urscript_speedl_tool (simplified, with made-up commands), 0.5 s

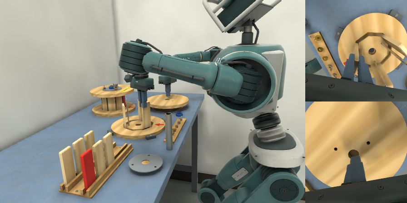R 79 344 1332, 0 100 0, 73 0 69, 0. L -56 288 958, 1 100 0, -66 0 75, 9. Base. Camera 424, -1 28 96, 100 5 0

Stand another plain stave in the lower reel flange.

right: speedl(in_tool([0.000, 0.000, 0.000, 0.00, 0.00, 0.00]), a=5)
right: rq_move(255)
left: speedl(in_tool([0.000, 0.002, 0.032, 0.00, 0.00, 0.00]), a=5)
left: rq_move(255)
set_base([0.000, 0.000, 0.000])
